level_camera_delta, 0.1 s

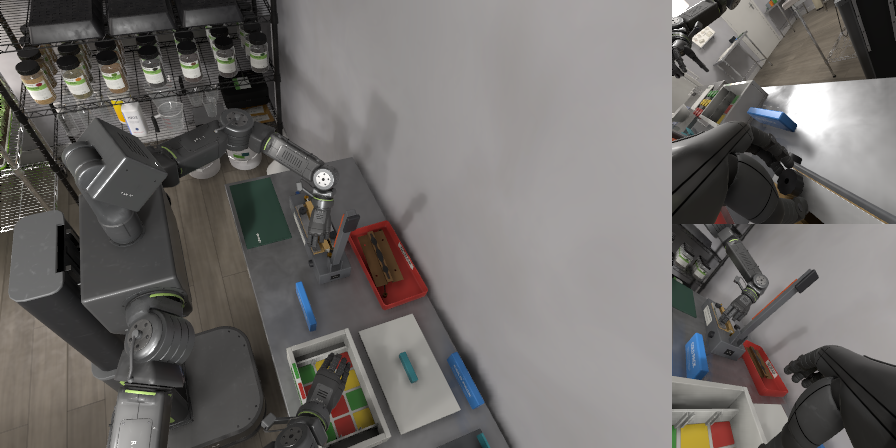R 41 937 267, 17 89 42, 34 -45 83, 81, tips 13 -11 103, 18 89 104, 3 89 105, -11 90 102, -24 88 86. L 5 1044 713, 0 100 1, 15 -1 99, 30, tips 13 -18 104, 20 -61 105, 6 -61 105, -8 -34 56, -18 -33 50. Base. Camera 1978, 5 80 59, 100 -7 0

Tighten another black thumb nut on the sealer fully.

Rt500500500i500500500m500500500r500500500l500500500 L500492500500498500500t500500500i500500500m500500500r500500500l500500500
